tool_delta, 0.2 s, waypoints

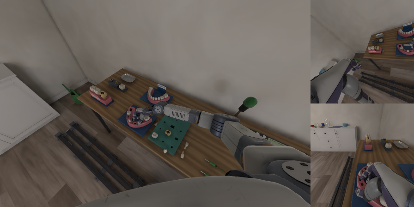R -132 651 391, -45 80 -39, -66 0 75, 15, tips 15 26 125, 16 68 125, 7 43 74, -10 40 66, -21 39 60. L -510 246 151, 0 100 0, 19 0 -98, 96, tips 15 12 123, 21 -106 124, 4 -106 125, -13 -107 122, -28 -104 102. Base. Head -11 50. Camera 744, 0 76 65, 100 0 0

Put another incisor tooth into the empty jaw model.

R487431488506475491501t500500500i500500500m500500500r500500499l500500500 L500500500500500500500 B500500500 E501500
